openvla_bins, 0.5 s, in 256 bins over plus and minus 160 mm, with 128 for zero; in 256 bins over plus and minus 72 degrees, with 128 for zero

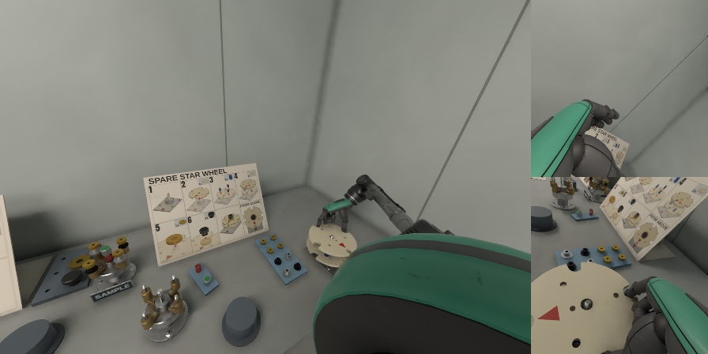R 254 209 688, -12 99 9, -97 -13 21, 46, tips 17 6 124, 16 91 124, 6 45 62, -10 43 56, -22 42 51. L -387 15 147, 85 -19 49, 51 55 -67, 96, tips 15 12 123, 21 -106 124, 4 -106 125, -13 -107 122, -28 -104 102. Base. Head -46 22. Camera 1386, 5 -91 -41

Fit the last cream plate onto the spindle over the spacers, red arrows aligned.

126 129 129 128 128 128 83 128 128 128 128 128 128 128 128 128 128 128 128 128 128 128 128 128 128 128 128 128 255 128 128 128 128 128 128 128 128 128 128 128 128 128 128 128 128 128 128 128 128
